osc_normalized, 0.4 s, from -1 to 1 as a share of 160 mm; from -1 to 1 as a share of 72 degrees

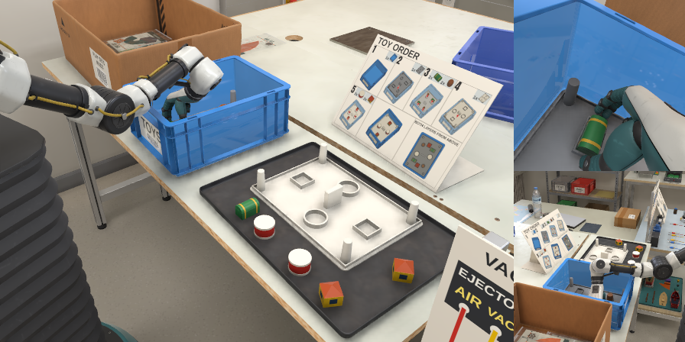R 559 -88 37, -25 10 -96, 33 94 1, 64, tips 15 6 124, 24 85 125, 7 85 125, -10 42 59, -22 41 53. Base. Camera -324 -992 746, 67 46 -58, 56 -83 -1

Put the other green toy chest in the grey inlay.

[0.003, -0.001, 0.091, 0.000, 0.000, 0.000, -0.32, 0.000, 0.012, 0.000, 0.000, -0.006, 0.001, 0.000, -0.011, 0.000, 0.001, -0.004, 0.027, 0.001, -0.005, 0.028, 0.000, 0.000, 0.000]
